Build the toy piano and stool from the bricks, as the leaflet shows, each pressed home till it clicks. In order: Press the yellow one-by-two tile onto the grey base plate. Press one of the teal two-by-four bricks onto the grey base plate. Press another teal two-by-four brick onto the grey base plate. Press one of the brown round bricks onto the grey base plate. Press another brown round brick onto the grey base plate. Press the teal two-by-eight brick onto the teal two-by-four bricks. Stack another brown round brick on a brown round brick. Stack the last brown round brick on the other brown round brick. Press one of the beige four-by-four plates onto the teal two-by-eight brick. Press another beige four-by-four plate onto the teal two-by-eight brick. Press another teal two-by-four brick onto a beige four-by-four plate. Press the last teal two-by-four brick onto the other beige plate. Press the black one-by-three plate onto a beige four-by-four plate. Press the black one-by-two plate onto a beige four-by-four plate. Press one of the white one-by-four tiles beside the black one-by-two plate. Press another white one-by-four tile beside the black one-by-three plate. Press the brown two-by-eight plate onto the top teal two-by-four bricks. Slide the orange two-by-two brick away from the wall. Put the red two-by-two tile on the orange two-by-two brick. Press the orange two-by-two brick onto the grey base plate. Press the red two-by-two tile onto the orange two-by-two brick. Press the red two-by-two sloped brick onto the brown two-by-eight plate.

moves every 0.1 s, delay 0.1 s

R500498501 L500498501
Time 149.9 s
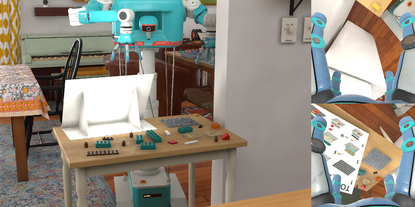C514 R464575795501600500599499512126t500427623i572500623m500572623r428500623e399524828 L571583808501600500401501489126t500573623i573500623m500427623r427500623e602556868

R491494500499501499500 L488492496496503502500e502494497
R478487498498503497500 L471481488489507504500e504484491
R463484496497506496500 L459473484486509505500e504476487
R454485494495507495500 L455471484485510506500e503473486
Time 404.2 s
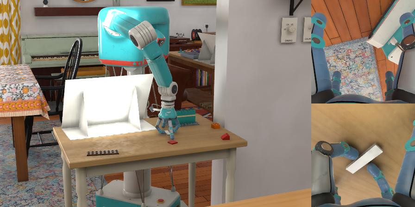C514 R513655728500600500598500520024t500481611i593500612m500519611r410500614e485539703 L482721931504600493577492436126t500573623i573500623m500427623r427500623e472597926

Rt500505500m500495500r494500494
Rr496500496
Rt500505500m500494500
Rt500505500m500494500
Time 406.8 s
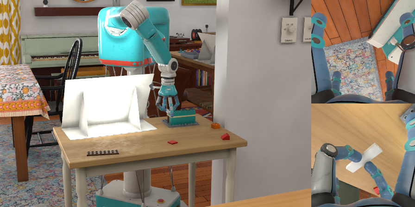C514 R513625728500600500598500520011t500488611i579500620m500512611r421500620e476517699 L482721931504600493577492436126t500573623i573500623m500427623r427500623e472597926

R504447511501507499500e478474500
R507454519501511498500e489478503
R510464526502515497500e500484505
R512474531502518496500e511489506
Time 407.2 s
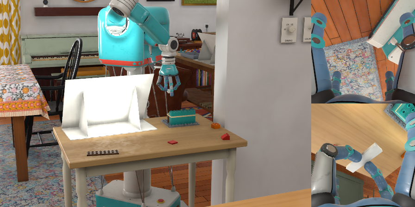C514 R515603733502600501599498511011t500488611i579500620m500512611r421500620e466505699 L482721931504600493576492436126t500573623i573500623m500427623r427500623e472597926

R512480533502519495500e515492506
R512484533502519495500e519494507
R512487532502518495500e523495510
R512489532501518495500
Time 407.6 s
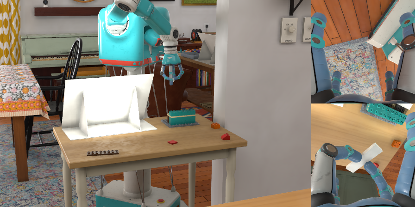C514 R520594746509600502598491483011t500488611i579500620m500512611r421500620e472501702 L482721931504600493577492436126t500573623i573500623m500427623r427500623e472597926

R513491532501519495500
R512492532501519495500
R512493533501519495500
R512494533500519495500
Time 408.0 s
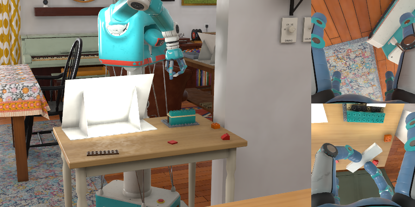C514 R526590760517599500589485457011t500488611i579500620m500512611r421500620e484500707 L482721931504600493577492436126t500573623i573500623m500427623r427500623e472597926

R512496533499519495500
R512497532499519495500e538500530
R512498532499519495500
R512500532499519495500
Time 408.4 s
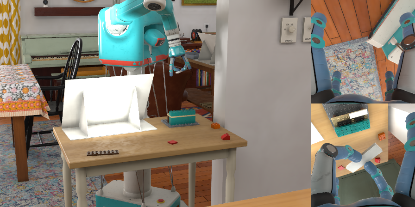C514 R531589774523597493573479435011t500488611i579500620m500512611r421500620e501501718 L482721931504600493577492436126t500573623i573500623m500427623r427500623e472597926

R512504532498518495500
R509505525498514496500
R504503512
hold
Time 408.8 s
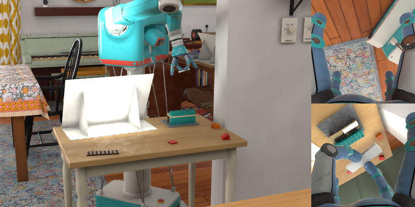C514 R536590787526595484553473420011t500488611i579500620m500512611r421500620e515504732 L482721931504600493577492436126t500573623i573500623m500427623r427500623e472597926

hold
hold
B500500496
B500500483
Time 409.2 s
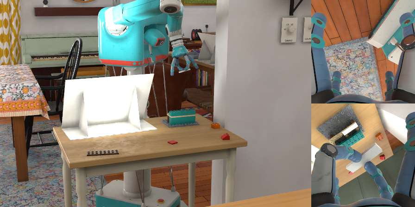C514 R537590787526595484552472419011t500488611i579500620m500512611r421500620e515504733 L482721931504600493577492436126t500573623i573500623m500427623r427500623e472597926

B500500464
R499499500500501500500 L501499500 B500500447
B500499438
R500499499 L501499499 B500498435
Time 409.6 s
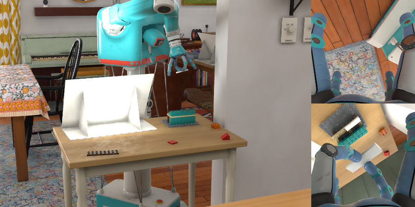C514 R532590783525595482544472415011t500488611i579500620m500512611r421500620e507504730 L490721931504600493571492430126t500573623i573500623m500427623r427500623e479597926

B500497441
B500496453
B500495470
hold
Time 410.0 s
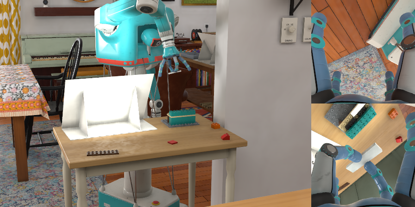C514 R523590774521595478530472409011t500488611i579500620m500512611r421500620e489504727 L505721927503600492559492420126t500573623i573500623m500427623r427500623e493597924

R501499501 L499499501
hold
hold
hold
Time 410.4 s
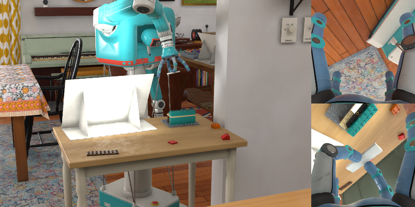C514 R522591773521595478528472408011t500488611i579500620m500512611r421500620e487504726 L507722927502600492557492418126t500573623i573500623m500427623r427500623e496597924

hold
hold
hold
R500513500 B500500500
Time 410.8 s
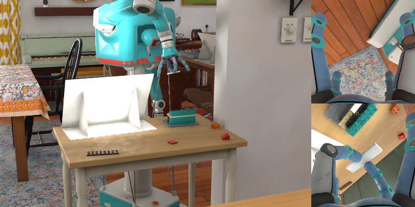C514 R522591773521595478528472408011t500488611i579500620m500512611r421500620e487504726 L507721927502600492557492418126t500573623i573500623m500427623r427500623e496597924

R500528500
R500540499
R499544501
R498545502
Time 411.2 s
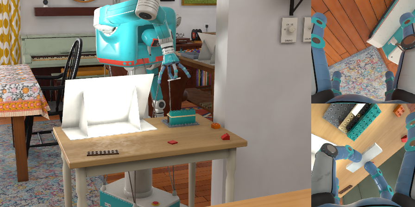C514 R523601772521595478528472408011t500488611i579500620m500512611r421500620e490513726 L508721926502600493557493418126t500573623i573500623m500427623r427500623e496597923

R499546501500499500500
R500545500e507535507
R499543500
R499536500
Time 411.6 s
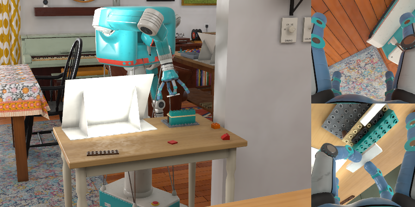C514 R522621773520595478528472408011t500488611i579500620m500512611r421500620e494529728 L507721926502600493557492418126t500573623i573500623m500427623r427500623e496597924

R499530500
R500522500
R500516500
R500508500
